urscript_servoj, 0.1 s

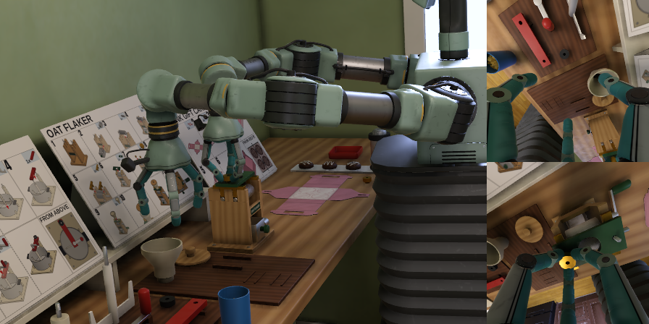R joints 102 -5 -95 60 -113 110 2, 548 82 181, 0 0 -100, -90 -44 0, 17, tips 0 -15 146, 13 6 145, -16 11 144. L joints 110 47 -108 70 -112 111 -19, 575 387 199, 0 -1 -100, 100 -8 0, 105, tips 0 61 147, 53 -30 146, -52 -30 146. Torso joints 376. Base. Camera 16 1798 670, 27 -93 -25, -96 -25 -9
servoj([1.7761, -0.0848, -1.6601, 1.0439, -1.9691, 1.9264, 0.0386]) # right
rq_move(225) # right
set_thumb([0.000, -0.015, 0.146]) # right
set_index([0.013, 0.006, 0.145]) # right
set_middle([-0.016, 0.011, 0.144]) # right
servoj([1.9184, 0.8140, -1.8826, 1.2255, -1.9601, 1.9424, -0.3340]) # left
rq_move(66) # left
set_thumb([0.000, 0.061, 0.147]) # left
set_index([0.053, -0.030, 0.146]) # left
set_middle([-0.052, -0.030, 0.146]) # left
set_torso([0.376])
set_base([0.000, 0.000, 0.0000])

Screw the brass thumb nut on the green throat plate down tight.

servoj([1.7584, -0.0930, -1.6188, 1.0323, -2.0251, 1.9686, 0.6488]) # right
rq_move(220) # right
set_thumb([0.000, 0.013, 0.128]) # right
set_index([-0.021, -0.010, 0.116]) # right
set_middle([0.014, -0.011, 0.119]) # right
servoj([1.9173, 0.8146, -1.8828, 1.2231, -1.9595, 1.9416, -0.3366]) # left
rq_move(65) # left
set_index([0.053, -0.031, 0.146]) # left
set_middle([-0.053, -0.030, 0.146]) # left
set_base([0.000, 0.000, 0.0006])
